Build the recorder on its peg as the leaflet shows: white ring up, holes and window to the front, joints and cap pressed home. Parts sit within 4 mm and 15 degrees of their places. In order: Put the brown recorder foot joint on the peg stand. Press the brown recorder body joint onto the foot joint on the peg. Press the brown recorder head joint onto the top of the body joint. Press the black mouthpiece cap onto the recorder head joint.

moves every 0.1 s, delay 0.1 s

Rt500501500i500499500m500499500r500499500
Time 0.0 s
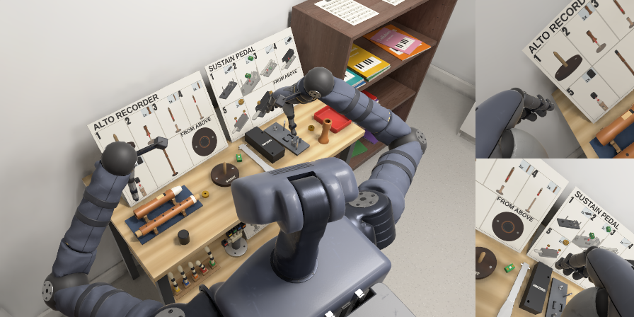C548 R534694466500600500445500583096t515488623i521606624m504606625r487607622l472604602e615688435 L429700413500600500555500417096t515512623i521394624m504394625r487393622l472396602e409705342

R501501501500502500500t500509501i500491501m500491500r500491500l500493504
R504503503500504500500t500512501i500487501m500488500r500488500l500491505
R508506508500509500500t500515501i500487501m500488500r500488500l501491504
R512508512500514500500t500513500i500488500m500488500r500488500l501490504
R517512516500520500500t500511500i500490500m500488500r500488500l500492502
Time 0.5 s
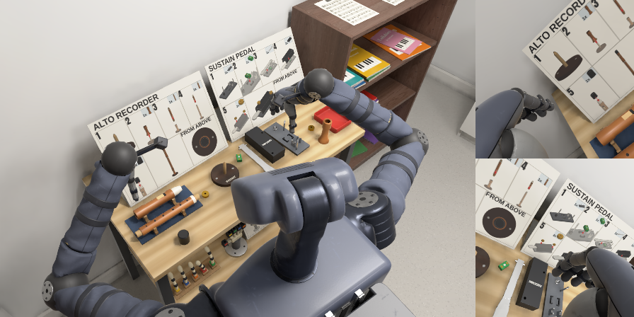C548 R537697469500600500456500590070t515505625i521588626m504591625r488591622l473593608e617688434 L429700413500600500555500417096t515512623i521394624m504394625r487393622l472396602e409705342

R521515520500525500500t500507500i500497500m500498500r500494500l500494501
R523517523500527500500t501521497i500490499m500495499r500496500l500496500
R523517524500528500500t500505500i500497500m500498500l500498500
R523517524501528499500t501515498i500490499m500491499r500499500
R523518523501528499500t499490501i500504500m500499500
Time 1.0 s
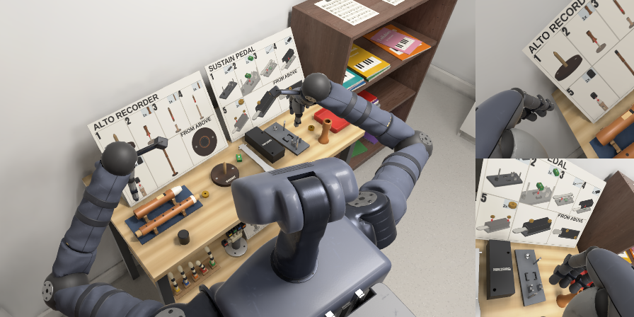C548 R549706482500600500505500600043t516522624i521578625m504581625r488583622l472585609e618689433 L429700413500600500555500417096t515512623i521394624m504394625r487393622l472396602e409705342

R524518523500529500500
R524517523500529500500
R523517524500528499500e495495505
R523518524500528499500e494492506
R524516524501528500500e493494506
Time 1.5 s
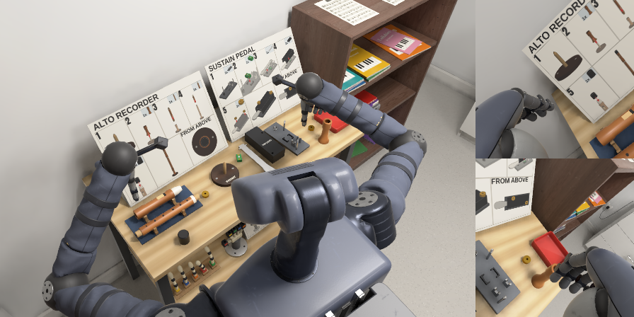C548 R562715495500600500556500583055t514512624i521582625m504582625r488583622l472585609e615689435 L429700413500600500555500417096t515512623i521394624m504394625r487393622l472396602e409705342

R524517523501528500500e491494507
R524517523500529499500e486493510
R523518523500528499500e484492511
R523517524500528500500e483495510
R523516524501528500500e480494511
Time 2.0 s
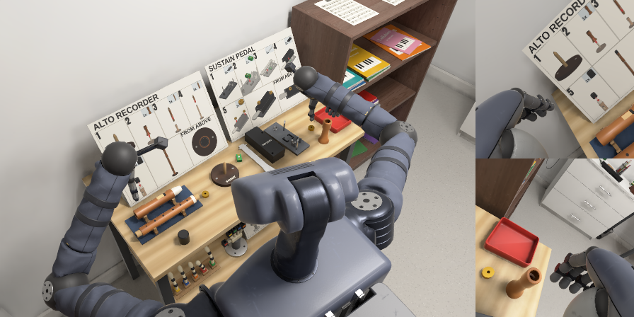C548 R575725508500600500591500542055t514512624i521582625m504582625r488583622l472585609e608686440 L429700413500600500555500417096t515512623i521394624m504394625r487393622l472396602e409705342

R521515521501525500500
R517512518501521500500
R512509512500515500500
R508506507500509499500
R505503503500505499500
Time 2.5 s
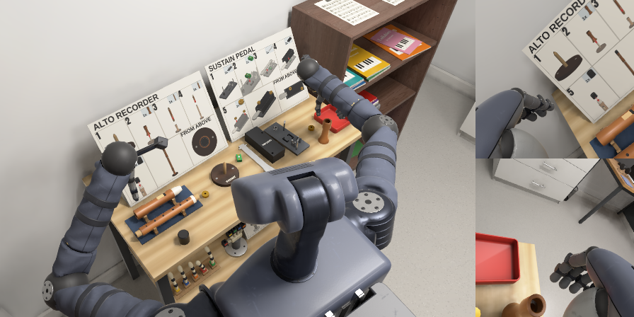C548 R583731517500600500600500509055t514512624i521582625m504582625r488583622l472585609e598686444 L429700413500600500555500417096t515512623i521394624m504394625r487393622l472396602e409705342

hold
hold
hold
R500500500500496500500
R500501500500491500500
R500502500500483500500
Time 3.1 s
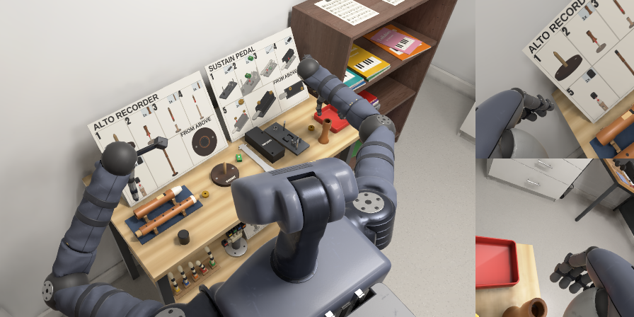C548 R584732517500600500599500510055t514512624i521582625m504582625r488583622l472585609e599686444 L429700413500600500555500417096t515512623i521394624m504394625r487393622l472396602e409705342

R499503500500476500500
R500503499500473500500
R500503499501472501500
R500503499500471501500
R499503499500471500500
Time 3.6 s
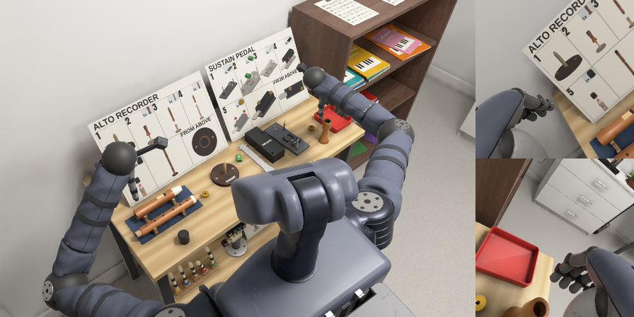C548 R583733517500600500587500550055t514512624i521582625m504582625r488583622l472585609e610685439 L429700413500600500555500417096t515512623i521394624m504394625r487393622l472396602e409705342

R499503499500471500500
R500503499500471500500
R500503499500471501500
R500503499500471501500
R499503500501471501500
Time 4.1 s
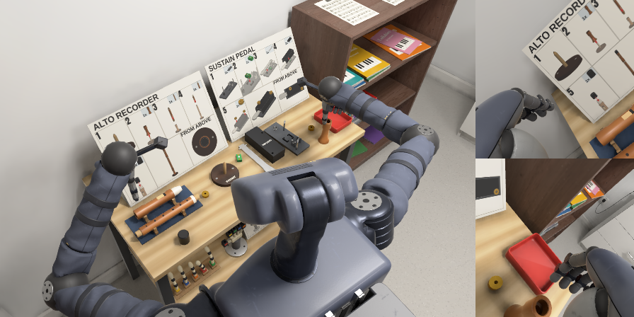C548 R583735517500600500542500591055t514512624i521582625m504582625r488583622l472585609e624682430 L429700413500600500555500417096t515512623i521394624m504394625r487393622l472396602e409705342

R499503500501471500500
R500503499500471500500
R500503499500472501500t501504500i500496500m500496500r500496500l500495500
R500505500500475501500t501506500i500497500m500499500
R500508500500479500500t501518498i500491500m500496500r500496500
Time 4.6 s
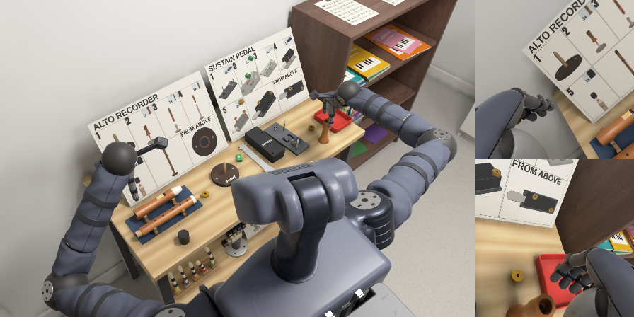C548 R583737516500600500494500600054t515513624i521581625m504581625r488582622l472584609e629681425 L429700413500600500555500417096t515512623i521394624m504394625r487393622l472396602e409705342

R500512500500486500500t500504500i500498500m500499500
R500516500500493500500t500496500m500498500
R500514500500497500500
R501509499
R500505499
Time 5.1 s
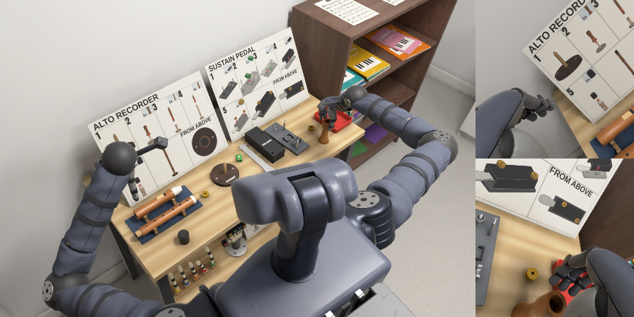C548 R583743517500600500471500596045t515518624i521577625m504578625r488578622l472580609e629682425 L429700413500600500555500417096t515512623i521394624m504394625r487393622l472396602e409705342

hold
hold
hold
Rt500504500i500495500m500496500r500495500l500495500
R500499500
Rt500504500i500495500m500496500r500495500l500495500
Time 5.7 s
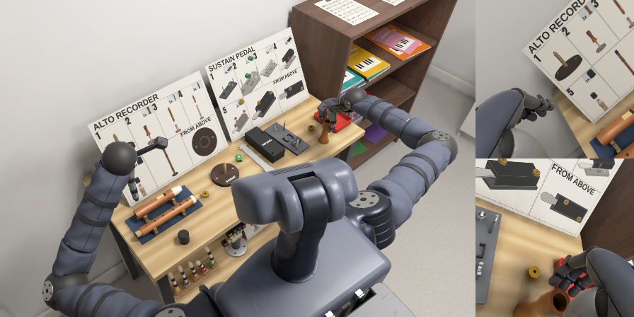C548 R583745516500600500471500596042t515518624i521575625m504576625r488576622l472577609e629682425 L429700413500600500555500417096t515512623i521394624m504394625r487393622l472396602e409705342

Rt500503500i500495500m500496500r500495500l500495500
Rt500503500i500496500m500496500r500495500l500495500
Rt500503500i500495500m500496500r500495500l500495500
Rt500503500i500496500m500496500r500495500l500495500
Rt500504500i500495500m500496500r500495500l500495500
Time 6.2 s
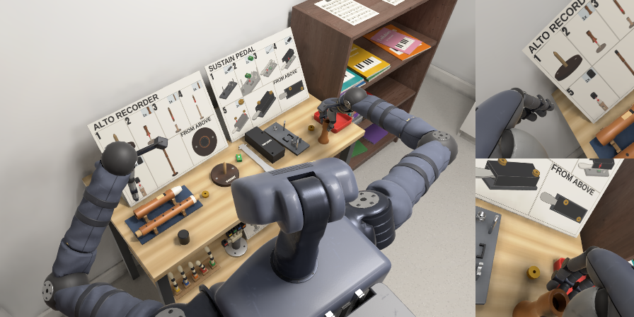C548 R583745516500600500471500596030t515523624i521567625m504569625r488567622l472569609e629682425 L429700413500600500555500417096t515512623i521394624m504394625r487393622l472396602e409705342

Ri500495500m500496500r500494500l500495500
Rt500499500i500501500m500496500r500494500l500495500
Rt500503499i500498499m500501500r500497500l500497500
Rt500510498i500495499m500500499
Rt501514497i500493498m500499499
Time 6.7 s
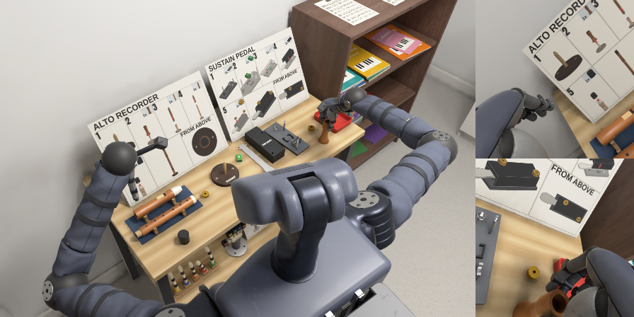C548 R583745516500600500471500596027t515525624i521565625m504567625r488560622l472562609e629682425 L429700413500600500555500417096t515512623i521394624m504394625r487393622l472396602e409705342

Rt501512498m500497499
Ri499492498m500495499
R500498500t501511498
R500495500
R499488499500501500500t501512497
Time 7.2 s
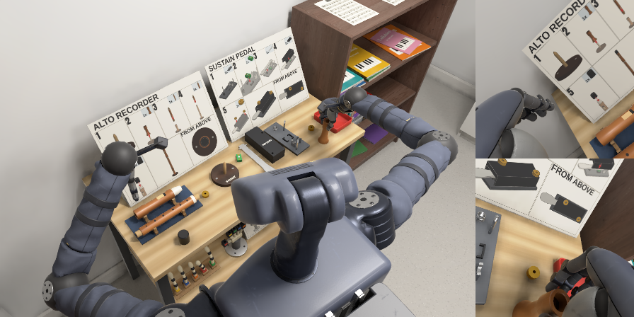C548 R583744516500600500471500596025t515526624i521565625m504567625r488560622l472562609e629682425 L429700413500600500555500417096t515512623i521394624m504394625r487393622l472396602e409705342

R496481498500502500500t501513497
R492474496500505500500i500492498
R486468493500508500500
R480468491500510500500t501514496i499491497m501495498
R473472488500513500500t501515496i499490497
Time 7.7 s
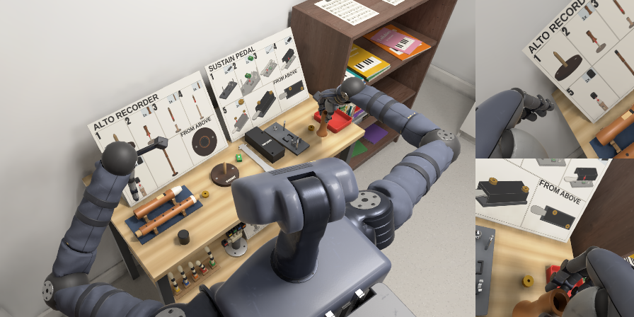C548 R577730514500600500483500598024t515526624i522565625m504567625r488560622l472562609e630680425 L429700413500600500555500417096t515512623i521394624m504394625r487393622l472396602e409705342

R468480486500514500500
R464486484500515500500
R461493482500515500500m500494498
R459497481500515500500e476504520
R457500481499515500500e471505522
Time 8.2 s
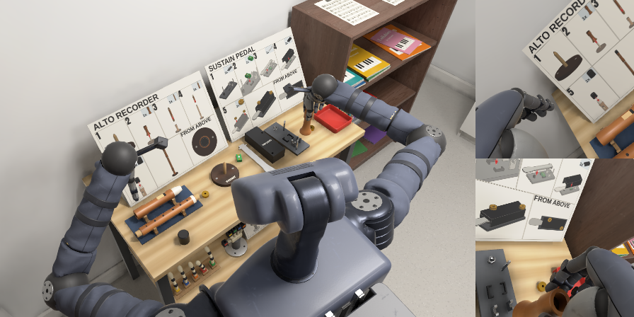C548 R560723505500600501508499600024t515526624i522564625m504567625r488560622l472562609e624681430 L429700413500600500555500417096t515512623i521394624m504394625r487393622l472396602e409705342

R457500481499515500500e466507523
R458500481500515499500e464506522
R458500481500515499500
R457500481500515500500
R457500481499515500500
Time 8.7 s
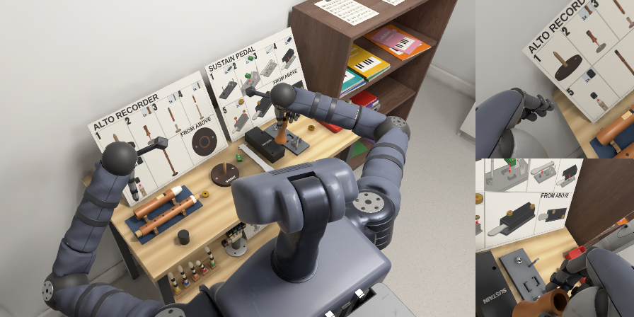C548 R534723493500600501539499592024t515526624i522564625m504567625r488560622l472562609e601685443 L429700413500600500555500417096t515512623i521394624m504394625r487393622l472396602e409705342

R457500480499515500500e455497515
R457500480500514500500e454487513
R458499480500514500500e454481510
R458499481500515500500e452479507
R458500481500515500500e450477504
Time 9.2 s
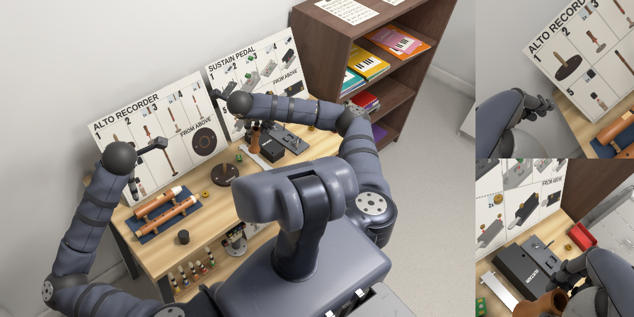C548 R511723482500600501563499578024t515526624i522564625m504567625r488560622l472562609e574678449 L429700413500600500555500417096t515512623i521394624m504394625r487393622l472396602e409704342

R459500481499515500500e449477499 Le500502501
R462499483499513500500e452479496
R468499485500511500500e461480493
R477500489500509500500e470485493
R485499493500506500500e481490494
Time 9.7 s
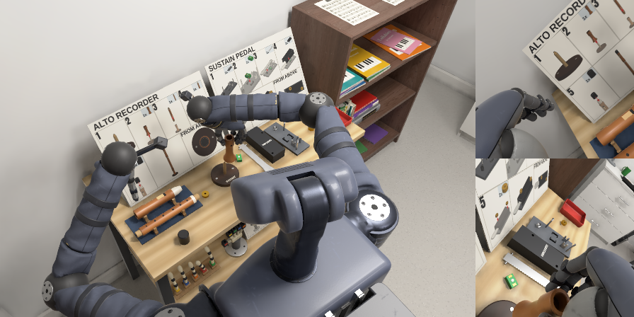C548 R492723473501600500579499561024t515526624i522564625m504567625r488560622l472562609e551668447 L429700413500600500555500417096t515512623i521394624m504394625r487393622l472396602e409705342

R492499497
hold
R500500500
hold
hold
R500501500500495500500e503493500
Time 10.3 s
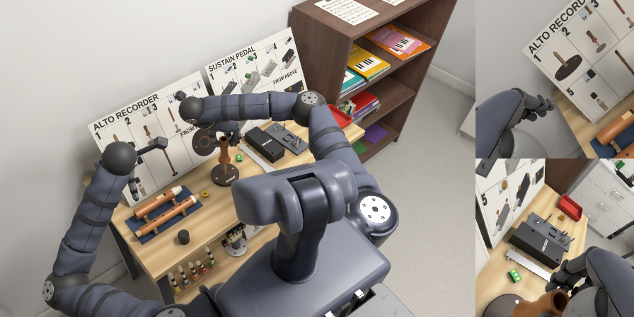C548 R490723473501600500581499559024t515526624i522564625m504567625r488560622l472562609e548667446 L429700413500600500555500417096t515512623i521394624m504394625r487393622l472396602e409705342

R499503500500489500500e506487500
R499504500500483500500e508484500
R499506500499480500500e510485500
R500508500499485500500e508494501
R500509501500493500500
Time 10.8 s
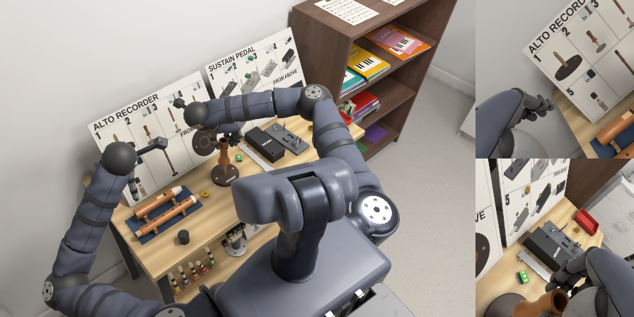C548 R490725473501600500565500576024t515526624i522564625m504567625r488560622l472562609e551661446 L429700413500600500555500417096t515512623i521394624m504394625r487393622l472396602e409705342

R500512500
R500514500
R500517500
R500519500
R500519500
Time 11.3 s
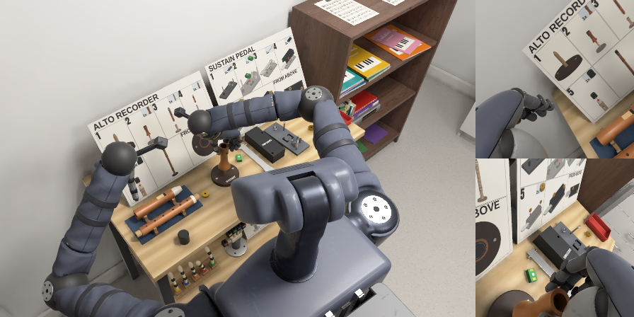C548 R490734473501600500560500580024t515526624i522564625m504567625r488560622l472562609e551665447 L429700413500600500555500417096t515512623i521394624m504394625r487393622l472396602e409705342

R500519499
R500515500
R500510500
hold
R500501499500499500500
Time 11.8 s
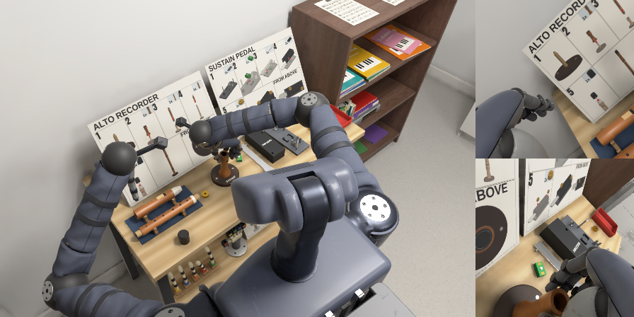C548 R490741473501600500560499580024t515526624i522564625m504566625r488560622l472562609e550668447 L429700413500600500555500417096t515512623i521394624m504394625r487393622l472396602e409705342

hold
R500501500
Rt501511497i499493498m501495498
Rt500504499i500498499m500498499
Rt500499500i500501500m500501500r500501500l500501500
Rt500498500i500502500m500502500r500503500l500503500
Rt500497500i500503500m500503500r500504500l500504500
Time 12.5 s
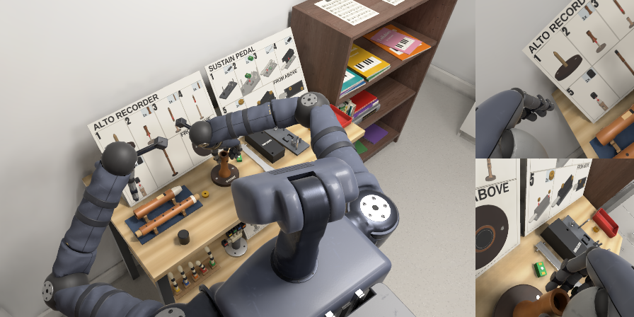C548 R490741473501600500559499581028t515525624i522566625m504568625r488561622l472564609e551668447 L429700413500600500555500417096t515512623i521394624m504394625r487393622l472396602e409705342

Rt500496500i500504500m500504500r500505500l500505500
Rt500493500i500510500m500508500r500514500l500513500
Ri500508500m500506500r500511500l500512500
Rr500508500
Rt500499500
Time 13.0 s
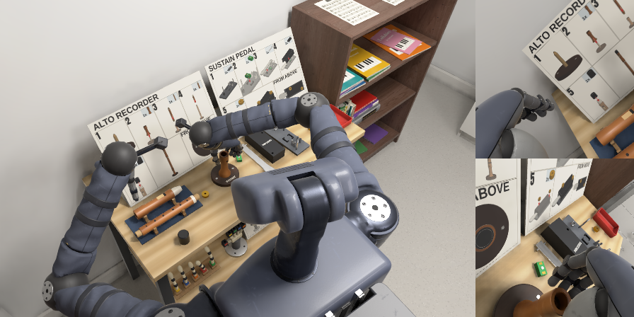C548 R490742473501600500559499581043t515518624i522576625m504576625r488575622l472577609e550668447 L429700413500600500555500417096t515512623i521394624m504394625r487393622l472396602e409705342

Ri499500500
hold
Rl501500500
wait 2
R500498500 L500498500
R500493500e499494500 L500493500e500493500
R500486500e499486500 L500486500e500486499
R501480500e499480500 L501480499e500480499
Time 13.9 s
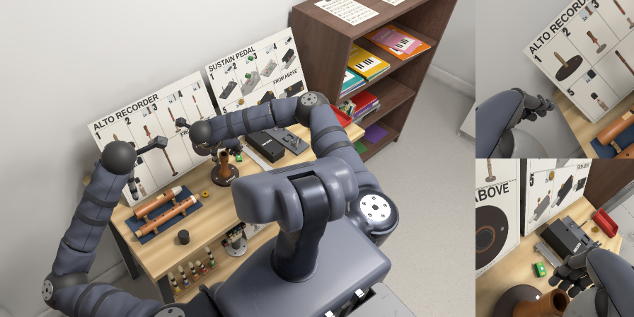C548 R490740473501600500559499581044t515517624i521576625m504576625r488576622l473579609e551667447 L429699413500600500555500417096t515512623i521394624m504394625r487393622l472396602e409704342

R501476499e500477500 L501475499e500476501
R500471499e500474500 L500471500e500473503
R500474500e500476500 L500474500e500476502
R500479500e499479500 L500479500e500479500
R500480500e499480500 L500479500e500479500
